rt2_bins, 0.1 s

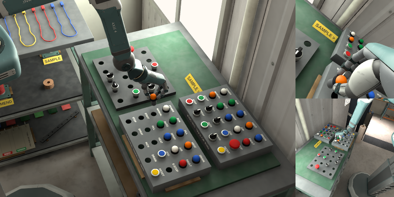R 573 -187 129, 0 0 -100, 93 -37 0, 19, tips 15 28 124, 22 61 126, 4 63 126. Camera -113 -1072 1276, 41 56 -72, 82 -58 2

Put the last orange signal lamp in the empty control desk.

0 125 124 124 128 127 126 243 128 128 128 128 128 128 128 128 128
